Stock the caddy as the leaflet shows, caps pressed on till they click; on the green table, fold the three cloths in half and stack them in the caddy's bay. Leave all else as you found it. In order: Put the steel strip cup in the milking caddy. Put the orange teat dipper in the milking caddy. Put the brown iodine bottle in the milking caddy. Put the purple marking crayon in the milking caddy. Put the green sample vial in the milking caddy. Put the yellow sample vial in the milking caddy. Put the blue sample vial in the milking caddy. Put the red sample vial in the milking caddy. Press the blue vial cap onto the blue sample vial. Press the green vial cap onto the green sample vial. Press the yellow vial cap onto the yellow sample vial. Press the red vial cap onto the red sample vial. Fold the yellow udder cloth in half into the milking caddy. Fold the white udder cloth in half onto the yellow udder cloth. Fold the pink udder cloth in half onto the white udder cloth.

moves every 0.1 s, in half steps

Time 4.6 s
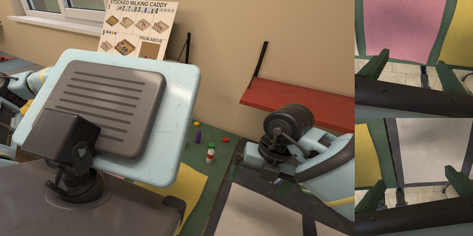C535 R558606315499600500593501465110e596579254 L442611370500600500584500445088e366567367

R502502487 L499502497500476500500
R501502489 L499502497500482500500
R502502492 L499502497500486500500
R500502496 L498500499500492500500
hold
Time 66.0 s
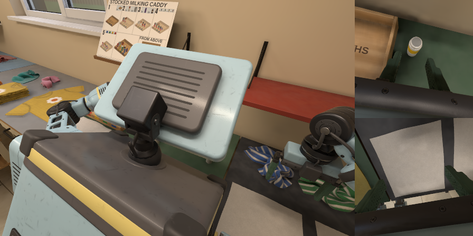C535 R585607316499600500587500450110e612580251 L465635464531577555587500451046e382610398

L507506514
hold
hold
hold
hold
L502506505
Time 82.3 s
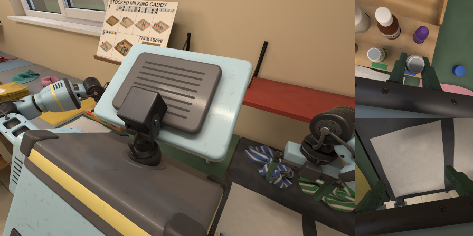C535 R584607316499600500587500450110e612580251 L422633440522588541588500453027e351595369

L500508500
L501512498
L501512498
L500510500
L500510500
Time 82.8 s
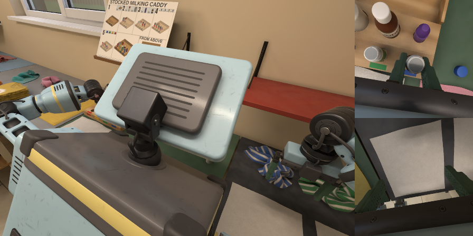C535 R584607316499600500587500450110e612580251 L422635439522588541588500453027e351595369

L500512500
L500512500
L500512500
L500512500
L500510500
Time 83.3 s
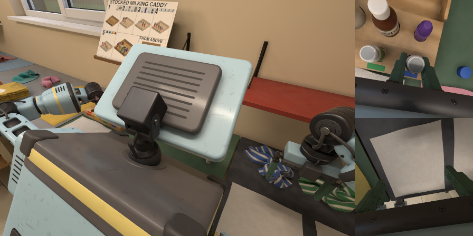C535 R584607316499600500587500450110e612580251 L422639439521588541588500453027e351594368

L500510500
L500512500
L500512500
L500512500
L500512500
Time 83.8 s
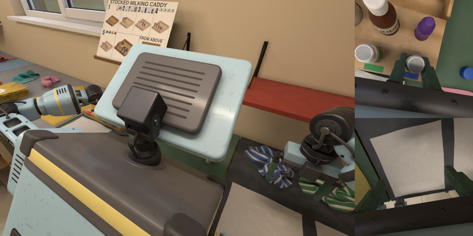C535 R584607316499600500587500450110e612580251 L422642439522588541588500453027e351594368

L500512500
L500510500
L500512500498500499500
L500500500498500499500
hold
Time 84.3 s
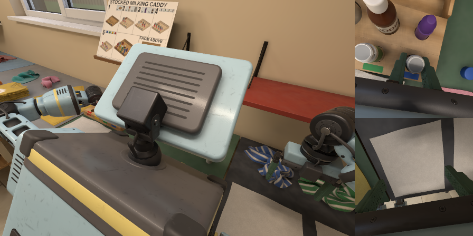C535 R584607316499600500587500450110e612580251 L422643439522588541588500453027e351594368

hold
hold
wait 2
L500500500500500500516
hold
hold
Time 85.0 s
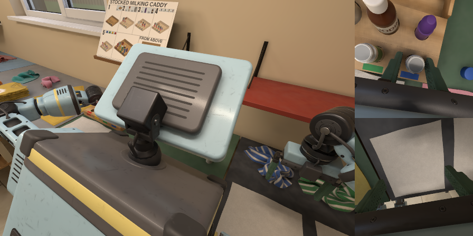C535 R584607316499600500587500450110e612580251 L422643439522588541588500453042e351594368

hold
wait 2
L497490496
L494476490
L491462482
L491454476
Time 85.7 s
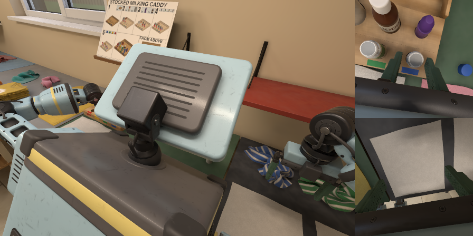C535 R584607316499600500587500450110e612580251 L421639438522588541588500453043e349593366

L503450470500502500500
L522454468500504500500
L554470466500506500500
L582484466500506500503
L596490466500506500500
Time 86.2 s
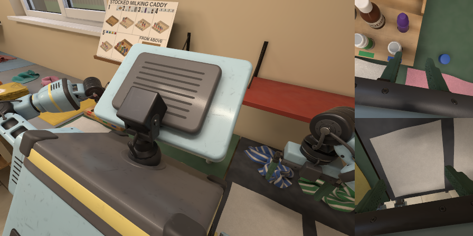C535 R584607316499600500587500450110e612580251 L429629429523588541587500451044e352595370

L597492464500508500500
L595496459500510500500
L594500456500510500500e575536575
L594502456500508500500e583530572
L594502456500510500500e592528568
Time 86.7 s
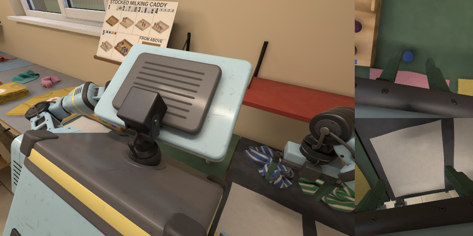C535 R584607316499600500587500450110e612580251 L457627418526588539583500444046e371606391

L592504455498510499500e595526561
L593504453498510499500e602520555
L593502453500510500500
L593502453500510500500e603498540
L590502454500510500500e598484531
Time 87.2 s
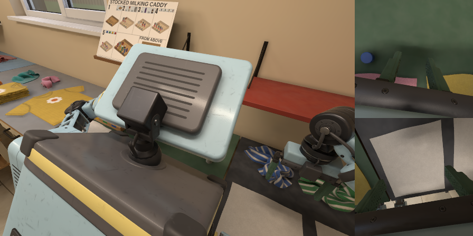C535 R585606316499600500587500450110e612580251 L482628405530588536577500436046e398610406

L591502452500510500500e596474526
L593504453500510500500e597472519
L592502455500510500500e599482511
L593502453498510499500e600486503
L593502453498510499500e597474497
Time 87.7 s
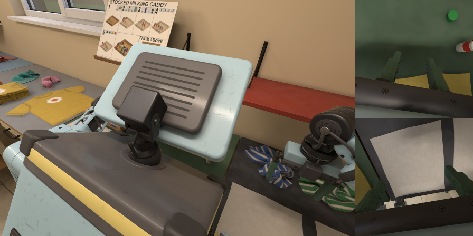C535 R585606316499600500587500450110e612580251 L505629394532589534571501430046e425604410

L590502454501510498500e593472491
L590502454501510498500e594484485
L585506456500510500500e589496480
L577510459500508500500e579500478
L563516466e563504479
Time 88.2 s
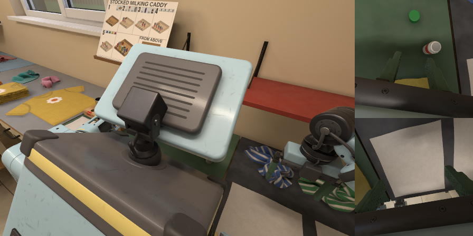C535 R585607316499600500587500450110e612580251 L531630381535589531565501424046e450600406

L550520473499502497500e546508482
L536520480
L525514485
L512506493
hold
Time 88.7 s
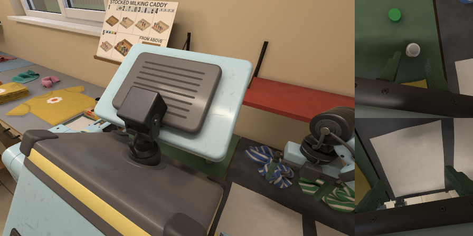C535 R585607316499600500587500450110e612580251 L540634376536588530564500423046e458602402

L500502500
hold
hold
hold
L503506504
L506514507
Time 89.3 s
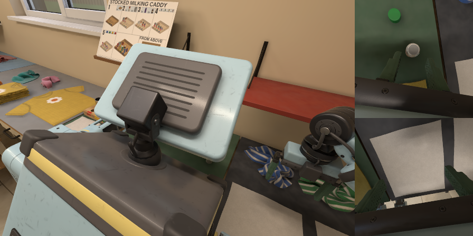C535 R584607316499600500587500450110e612580251 L540635376536588530564500423046e458602402

L508526511
L512532512
L515534516
L513532515
L510526511
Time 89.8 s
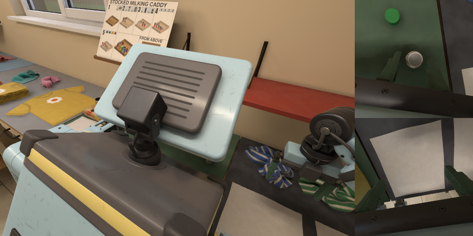C535 R585607316499600500587500450110e612580251 L543643380536588530564500423046e458607402

L507518508
L505510504
L502504501
hold
hold
L500500500500500500460
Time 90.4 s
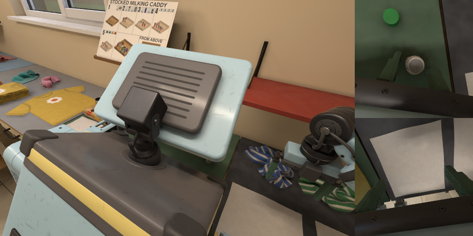C535 R584607316499600500587500450110e612580251 L544646381536588530564500423046e458608402

L500500500500500500460
L500500500500500500461
hold
hold
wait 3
L500488500
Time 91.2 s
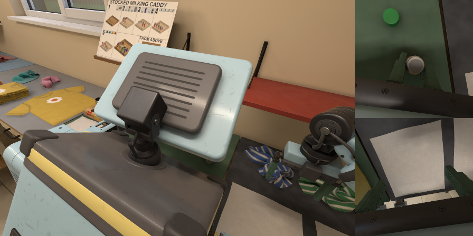C535 R584607316499600500587500450110e612580251 L544646381536588530564500423027e458608402

L497476501
L489464504
L480460510500498500500
L457466520500496500500
L437474530500494500500
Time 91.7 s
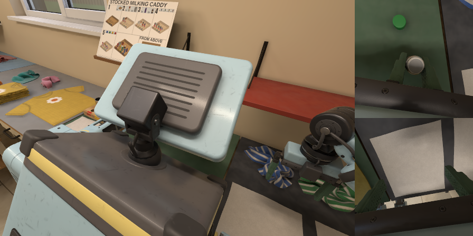C535 R585607316499600500587501450110e612580251 L539637383536588530565500424027e454604404

L422476538500492500500
L414476541499490502500e417486525
L411478542499490502500
L411478542500492500500
L414478541500492500500
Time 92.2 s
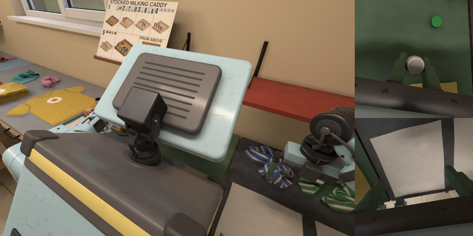C535 R585607316499600500587501450110e612580251 L517631394534588533571499429027e432602409

L414478541501492503500
L412478540501490503500
L411476542500490500500e404486492
L411480542500492500500
L411484542499492502500
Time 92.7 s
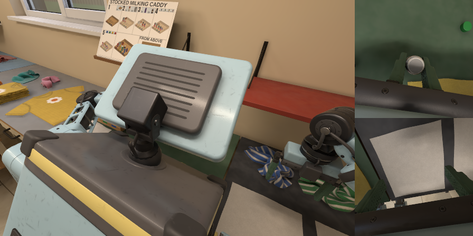C535 R584607316499600500587501450110e612580251 L493625405531588536576500435027e406600408

L411490542499492502500
L411492542500492500500
L411492542500492500500
L411492542500492500500e411492454
L411492542500492500500e414488448
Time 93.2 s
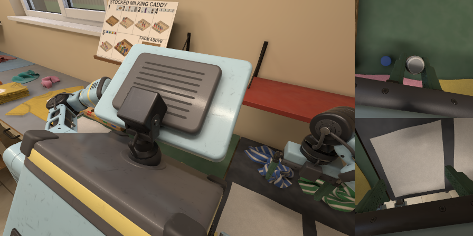C535 R584606316499600500587501450110e612580251 L469622416528588538581500441027e381599399

L411492542500492500500
L409492543502492501500
L409490543502490501500
L411492542499490502500
L411492544499492502500
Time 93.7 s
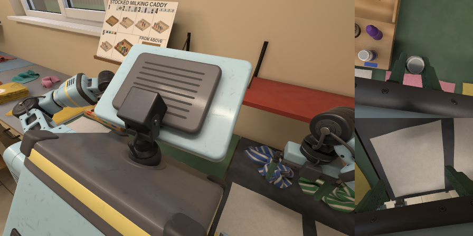C535 R584607316499600500587501450110e612580251 L444620428524588540585500448027e362598384

L412494547500492500500
L412498547500492500500
L413500547502492501500
L415500548502492501500
L414500550500492500500
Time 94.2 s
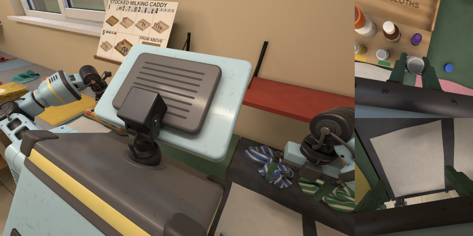C535 R584607316499600500587501450110e612580251 L420619440521588542589500454027e352596371

L414500550500492500500
L414500550500492500500
L414500550502492501500
L414500550502492501500
L414502550500492500500
